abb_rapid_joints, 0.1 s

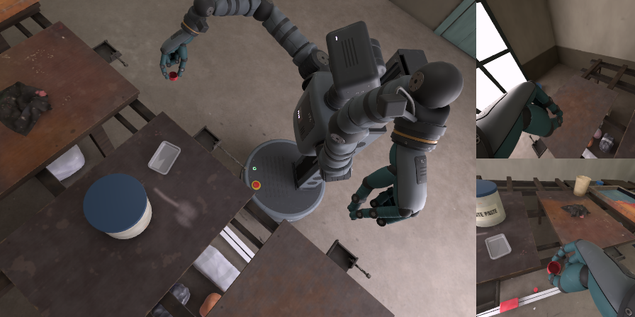R joints 105 51 -82 82 -78 69 -144, 533 -154 836, -10 45 -89, 99 12 -4, 5, tips 14 40 124, 21 80 126, 5 40 64, -9 38 59, -21 38 55. L joints 158 -2 44 31 -123 -115 31, 222 395 1199, 39 18 -91, 29 -95 -6, 0, tips 14 -39 123, 19 -49 125, 7 -43 68, -10 -41 61, -22 -40 55. Torso joints 421. Camera 497 487 1665, -16 -37 -91, -99 7 15
T_ROB_R: MoveAbsJ [105.4,50.8,-81.5,82.3,-78.2,68.9,-143.6], vmax, fine, tool0;
T_ROB_R: g_MoveTo 4.7;
T_ROB_R: Set_thumb [14.1,40.2,123.9];
T_ROB_R: Set_index [21.2,79.6,125.8];
T_ROB_R: Set_middle [5.2,40.0,64.2];
T_ROB_R: Set_ring [-9.4,37.5,59.1];
T_ROB_R: Set_little [-20.9,38.0,54.7];
T_ROB_L: MoveAbsJ [157.8,-2.3,43.8,31.1,-122.5,-114.8,30.7], vmax, fine, tool0;
T_ROB_L: g_MoveTo 0.0;
T_ROB_L: Set_thumb [13.8,-38.7,123.2];
T_ROB_L: Set_index [18.9,-49.4,125.1];
T_ROB_L: Set_middle [6.7,-43.4,68.3];
T_ROB_L: Set_ring [-9.5,-40.8,61.1];
T_ROB_L: Set_little [-21.7,-39.6,55.5];
Set_torso [420.5];

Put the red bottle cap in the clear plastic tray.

T_ROB_R: MoveAbsJ [106.3,42.9,-81.9,78.8,-77.4,68.1,-143.5], vmax, fine, tool0;
T_ROB_R: g_MoveTo 0.0;
T_ROB_R: Set_thumb [14.6,43.0,123.1];
T_ROB_R: Set_index [20.9,77.4,125.5];
T_ROB_R: Set_middle [5.2,39.9,64.2];
T_ROB_R: Set_ring [-9.6,38.0,59.3];
T_ROB_R: Set_little [-20.5,38.0,54.9];
T_ROB_L: MoveAbsJ [157.8,-2.3,43.8,31.2,-122.5,-114.8,30.6], vmax, fine, tool0;
T_ROB_L: Set_thumb [14.0,-41.6,122.0];
T_ROB_L: Set_index [18.3,-50.9,125.0];
T_ROB_L: Set_middle [6.7,-43.4,68.2];
T_ROB_L: Set_ring [-9.6,-41.1,61.5];
T_ROB_L: Set_little [-21.4,-39.6,55.8];
